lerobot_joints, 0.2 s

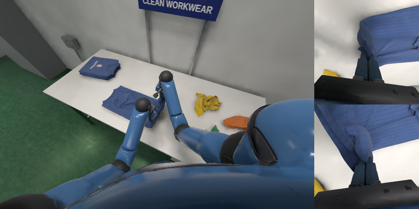R joints -3 23 100 0 -112 45, 586 -186 970, 20 1 -98, 65 74 14, 7. L joints -38 14 113 2 -108 -21, 446 -79 969, 22 -22 -95, 86 51 8, 6. Torso joints 702. Base. Head -15 56. Camera 99 -18 1615, 54 -14 -83, -26 -97 0
{"right_j1.pos": -3.5, "right_j2.pos": 23.0, "right_j3.pos": 100.1, "right_j4.pos": -0.3, "right_j5.pos": -111.7, "right_j6.pos": 45.2, "right_grip.pos": 7, "left_j1.pos": -37.8, "left_j2.pos": 13.8, "left_j3.pos": 112.7, "left_j4.pos": 2.4, "left_j5.pos": -108.1, "left_j6.pos": -21.3, "left_grip.pos": 7, "t1.pos": 701.6, "forward.pos": 0.0, "left.pos": 0.0, "turn_left.pos": 0.0, "pan.pos": -14.9, "tilt.pos": 56.0}

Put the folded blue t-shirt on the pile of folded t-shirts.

{"right_j1.pos": -5.3, "right_j2.pos": 24.2, "right_j3.pos": 100.6, "right_j4.pos": -1.1, "right_j5.pos": -110.9, "right_j6.pos": 46.6, "right_grip.pos": 8, "left_j1.pos": -35.7, "left_j2.pos": 13.9, "left_j3.pos": 115.2, "left_j4.pos": 2.0, "left_j5.pos": -108.8, "left_j6.pos": -22.1, "left_grip.pos": 7, "t1.pos": 701.5, "forward.pos": -0.1, "left.pos": -0.1, "turn_left.pos": 0.0, "pan.pos": -14.8, "tilt.pos": 56.0}
